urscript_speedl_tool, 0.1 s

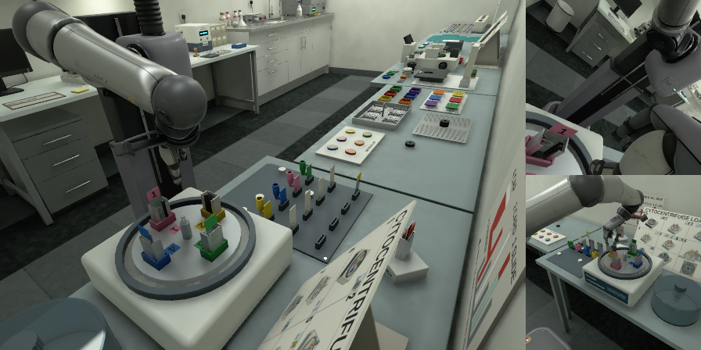R -181 286 483, -6 100 7, -45 -9 89, 10, tips 13 24 104, 13 56 106, 6 37 59, -9 34 53. Base. Camera 489, -3 52 85, 100 5 0

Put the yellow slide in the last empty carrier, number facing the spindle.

speedl(in_tool([-0.140, 0.021, -0.016, 0.02, 0.03, 0.91]), a=5)
rq_move(220)
set_thumb([0.000, 0.000, 0.000])
set_index([0.000, 0.000, 0.000])
set_middle([0.000, -0.004, 0.011])
set_ring([0.000, 0.000, 0.000])
set_base([0.000, 0.000, 0.00])
